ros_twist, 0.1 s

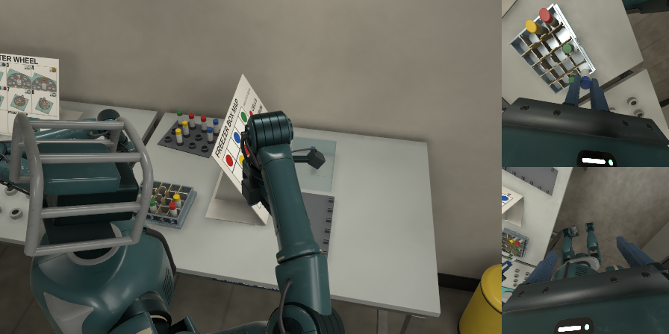R 328 -128 447, 0 0 -100, 0 -100 0, 110. L 169 431 138, 0 -10 -99, -100 -5 0, 19. Base. Camera 37 -637 1122, 33 66 -68, 88 -47 -2

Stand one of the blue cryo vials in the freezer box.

right_twist: {linear: {x: 0.000, y: 0.000, z: 0.000}, angular: {x: 0.00, y: 0.00, z: 0.00}}
right_gripper: {position: 0.110}
left_twist: {linear: {x: 0.000, y: 0.001, z: -0.007}, angular: {x: 0.00, y: 0.00, z: 0.00}}
left_gripper: {position: 0.013}
cmd_vel: {linear: {x: 0.000, y: 0.000}, angular: {z: 0.00}}
